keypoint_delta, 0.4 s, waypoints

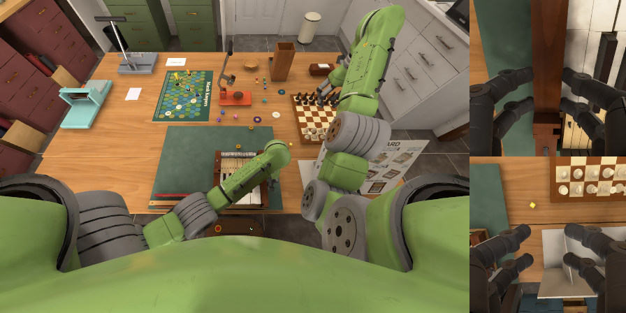R 375 466 484, 0 100 0, 100 0 0, 34, tips 18 -25 147, 18 25 147, -18 25 147, -18 -25 147. L 133 701 234, -1 100 0, -100 -1 1, 24, tips 19 19 146, 18 -20 146, -18 -20 145, -18 19 146. Base. Head 0 63. Camera 1568, 0 89 45, 100 0 0

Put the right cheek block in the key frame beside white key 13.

R500500500504500500495500500i500500500m500500500r500500500 L500502500515501500486501500t500477489i500533484m500532485r500469484 B499500500 E500499
